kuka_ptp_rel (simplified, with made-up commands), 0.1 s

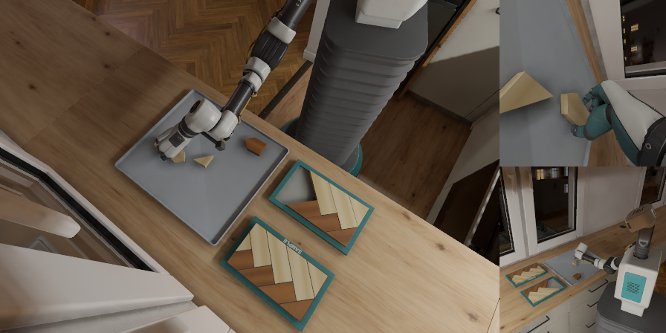R joints 31 24 55 -20 -58 14, 529 -579 21, -22 -50 -84, 90 -43 2, 31, tips 15 13 125, 15 74 126, 6 43 74, -10 40 66, -21 39 60. Torso joints 442. Base. Camera 883 -207 851, -39 -11 -91, -24 97 -1

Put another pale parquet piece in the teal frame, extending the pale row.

PTP_REL {A1 -0.28, A2 0.28, A3 1.53, A4 0.60, A5 -1.17, A6 -0.57}
GRIP(15.1)
